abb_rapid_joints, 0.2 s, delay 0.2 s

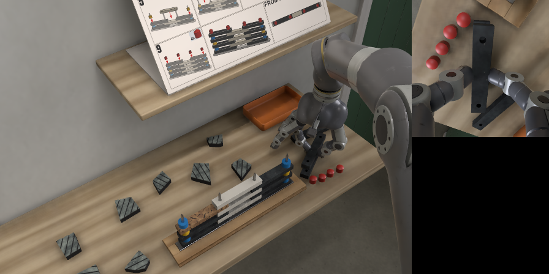R joints 9 48 0 71 -19 72 -80, 731 -99 56, 0 2 -100, 63 77 1, 15, tips 0 -20 175, 30 95 177, 0 18 177, -30 99 175. Torso joints 630. Base. Camera 64 249 847, 69 -7 -72, -17 -98 -6
MoveAbsJ [8.7,47.9,-0.1,70.7,-18.9,72.2,-80.0], vmax, fine, tool0;
g_MoveTo 14.8;
Set_thumb [0.0,-20.0,174.7];
Set_index [30.3,94.6,176.7];
Set_middle [0.0,18.1,177.2];
Set_ring [-30.3,98.9,174.9];
Set_torso [630.1];
Set_base [0.0,0.0,0.0];

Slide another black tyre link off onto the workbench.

MoveAbsJ [9.1,49.1,0.5,71.9,-18.1,68.7,-80.1], vmax, fine, tool0;
g_MoveTo 0.2;
Set_thumb [0.0,8.0,160.9];
Set_index [30.3,94.5,176.7];
Set_middle [0.0,-24.7,152.1];
Set_ring [-30.3,98.6,175.1];
Set_base [-0.1,0.0,0.0];
